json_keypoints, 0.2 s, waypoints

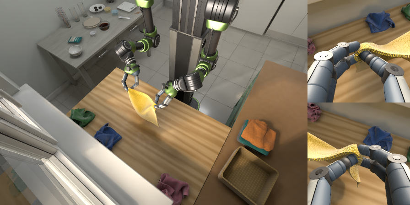R 468 -75 1087, 76 26 -59, 41 -90 13, 0, tips 0 -6 142, 12 6 144, -12 6 144. L 471 125 1086, 75 -28 -59, -44 -89 -13, 0, tips 0 7 146, 12 -6 148, -12 -4 148. Base. Camera 820 407 1833, -40 -35 -85, -57 82 -7
{"right": {"points": [376.8, -106.6, 1157.7, 464.1, -66.2, 1085.2, 472.4, -84.2, 1087.9], "thumb": [0.0, -6.0, 141.7], "index": [11.5, 6.0, 144.3], "middle": [-11.5, 6.0, 143.7]}, "left": {"points": [380.1, 159.3, 1156.8, 466.2, 116.2, 1084.4, 474.9, 134.0, 1086.9], "thumb": [0.0, 6.8, 146.3], "index": [11.5, -6.5, 147.5], "middle": [-11.5, -4.0, 147.5]}, "base": [0.0, 0.0, 0.000]}

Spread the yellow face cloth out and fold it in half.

{"right": {"points": [376.7, -106.6, 1157.7, 464.1, -66.2, 1085.3, 472.3, -84.2, 1088.0], "thumb": [0.0, 6.3, 134.9], "index": [11.5, -5.6, 139.1], "middle": [-11.5, -4.5, 138.9]}, "left": {"points": [380.1, 159.3, 1156.8, 466.1, 116.2, 1084.4, 474.8, 134.0, 1086.9], "thumb": [0.0, -18.7, 131.9], "index": [11.5, 13.4, 137.0], "middle": [-11.5, 15.8, 137.1]}}
